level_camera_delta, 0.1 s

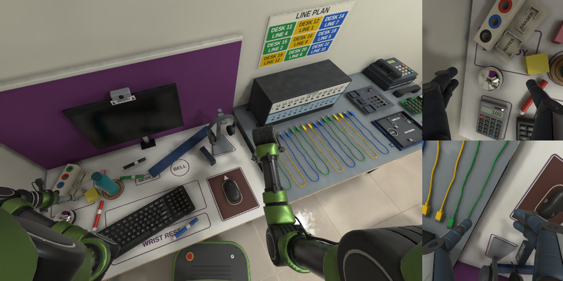R 237 804 449, 1 100 0, -59 1 -81, 72, tips 0 -45 145, 12 44 147, -12 44 147. L -638 813 210, -31 94 12, 88 24 40, 120, tips 0 69 146, 12 -68 146, -12 -68 147. Base. Head 0 57. Camera 1689, 0 84 54, 100 0 0

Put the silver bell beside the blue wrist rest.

R500500500500500500501t500499500i500500500m500500500 L477509482496457470501t500500500i500500500m500500500 B500500500 E500500
